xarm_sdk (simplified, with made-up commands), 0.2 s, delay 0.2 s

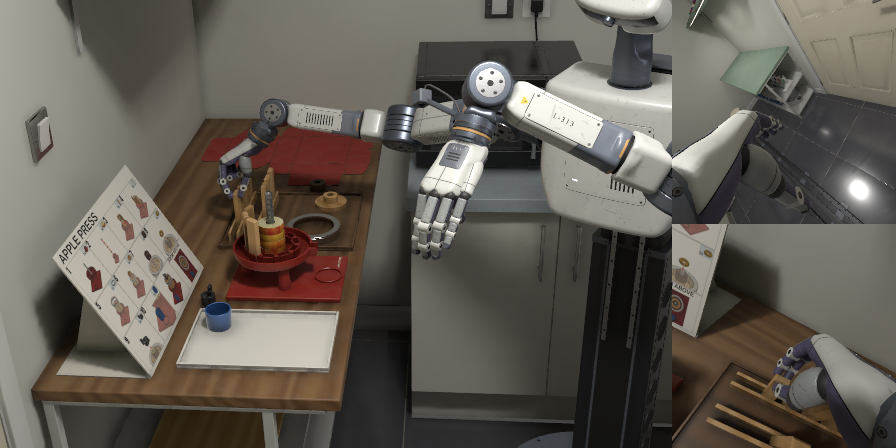R 192 -895 103, 22 13 -97, 51 -86 0, 6, tips 15 37 124, 24 58 125, 5 58 125, -10 40 59, -21 40 54. L 621 -71 417, 0 0 -100, -100 0 0, 96, tips 15 12 123, 21 -106 124, 4 -106 125, -13 -107 122, -28 -104 102. Base. Camera 1675 530 1059, -71 -54 -46, -59 81 -4
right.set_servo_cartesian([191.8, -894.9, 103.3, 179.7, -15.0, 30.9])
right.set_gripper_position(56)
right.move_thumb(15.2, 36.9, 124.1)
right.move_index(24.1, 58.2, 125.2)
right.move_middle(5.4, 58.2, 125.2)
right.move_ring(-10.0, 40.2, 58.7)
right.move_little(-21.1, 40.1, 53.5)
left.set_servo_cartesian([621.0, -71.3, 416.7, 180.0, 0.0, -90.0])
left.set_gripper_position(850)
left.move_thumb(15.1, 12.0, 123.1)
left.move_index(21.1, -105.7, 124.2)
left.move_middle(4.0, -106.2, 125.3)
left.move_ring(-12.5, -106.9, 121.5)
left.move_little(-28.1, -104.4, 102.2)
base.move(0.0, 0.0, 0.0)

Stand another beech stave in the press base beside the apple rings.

right.set_servo_cartesian([197.2, -887.0, 133.5, 179.7, -15.1, 28.3])
right.set_gripper_position(0)
right.move_thumb(18.1, 62.2, 112.9)
right.move_index(21.6, 45.4, 120.3)
right.move_middle(5.1, 46.2, 119.3)
right.move_ring(-10.5, 41.9, 56.2)
right.move_little(-21.2, 41.3, 51.4)
left.set_servo_cartesian([621.0, -71.2, 416.8, 180.0, 0.0, -90.0])
